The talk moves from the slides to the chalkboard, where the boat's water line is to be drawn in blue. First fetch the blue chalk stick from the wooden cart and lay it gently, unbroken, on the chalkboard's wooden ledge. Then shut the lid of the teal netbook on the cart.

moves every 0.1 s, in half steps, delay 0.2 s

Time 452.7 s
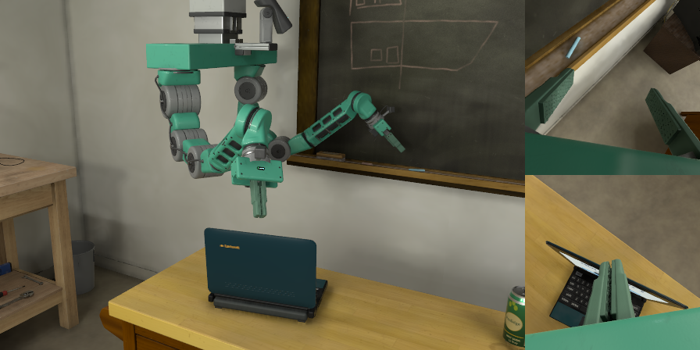C515 R498603520508579439406485470002e457595637 L639610768569572501501500400104e519617788

R486548462502520484500
R492552482500510490500
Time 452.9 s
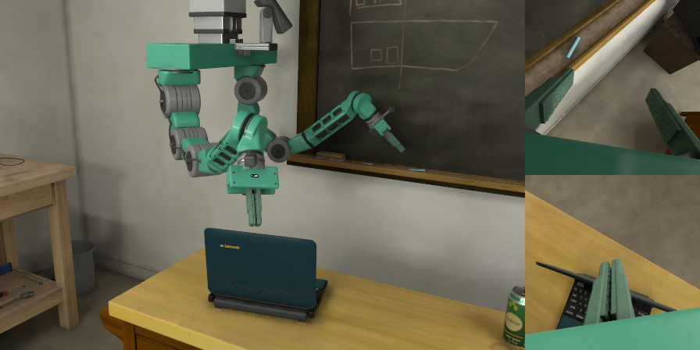C515 R496607514508579439402493479002e456593634 L639610768569572501501500400104e519617788

R498546498499504496500
R502534502
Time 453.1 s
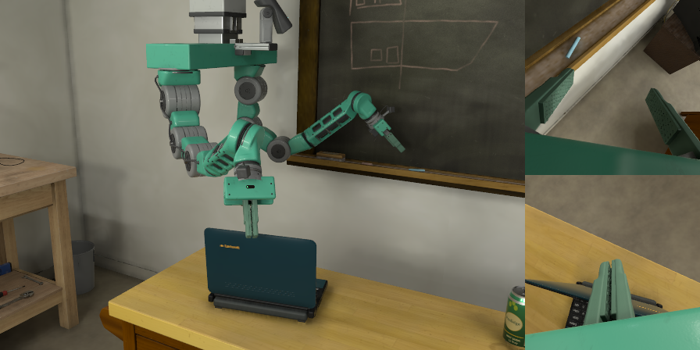C515 R494612510508579439401499486002e455592632 L639610768569572501501500400104e519617788

R502516500500500500500
hold
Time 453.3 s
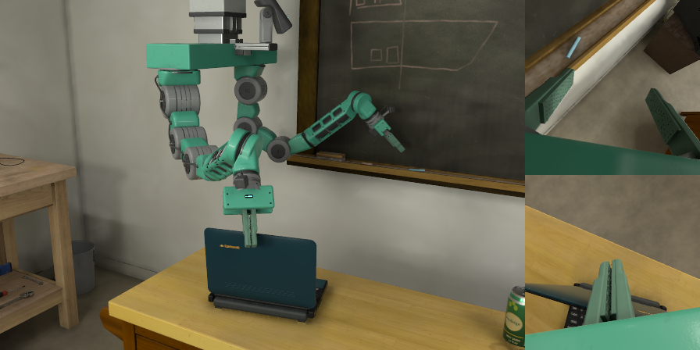C515 R494617511508579439401500487002e454594633 L639610769569572501501500400104e519617788

hold
hold
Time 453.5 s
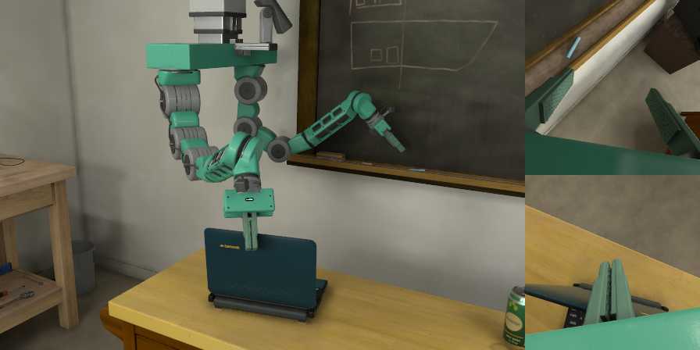C515 R494618511508579439401500487002e454595633 L639610768569572501501500400104e519617788

E492500
E469501
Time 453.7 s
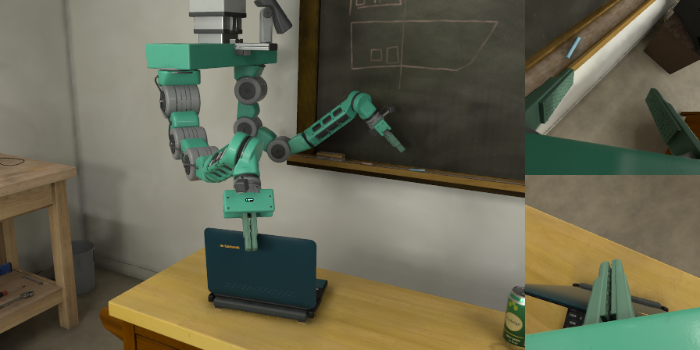C515 R494618511508579439401500487002e454595633 L639610768569572501501500400104e519617788

E436501
E403502
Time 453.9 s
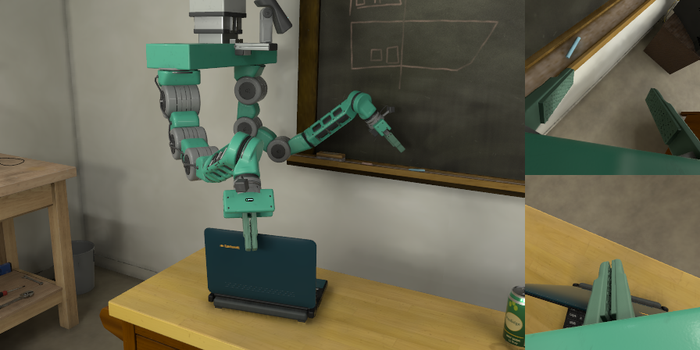C515 R494618511508579439401500487002e454595633 L639610768569572501501500400104e519617788

E378502
E368502
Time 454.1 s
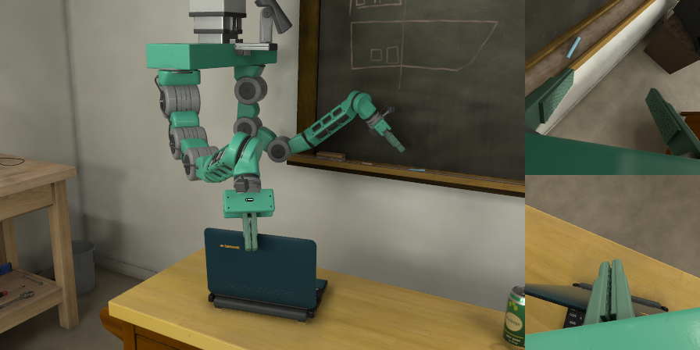C515 R494618511508579439401500487002e454595633 L639610768569572501501500400104e519617788

E374502
E397502
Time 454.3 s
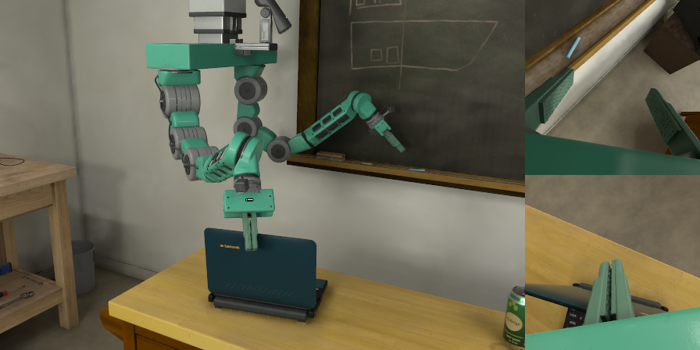C515 R494618511508579439401500487002e454595633 L639610768569572501501500400104e519617788

E431501
hold
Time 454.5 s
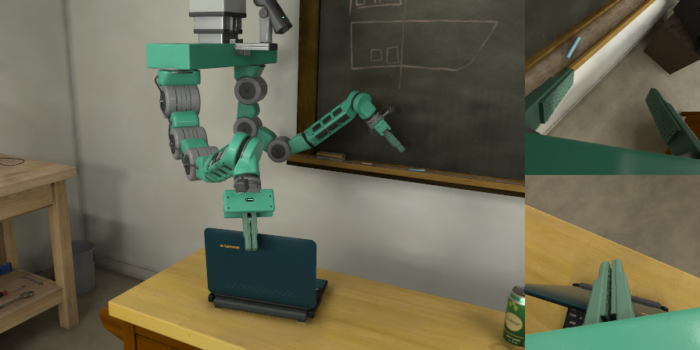C515 R494618511508579439401500487002e454595633 L639610768569572501501500400104e519617788

hold
hold
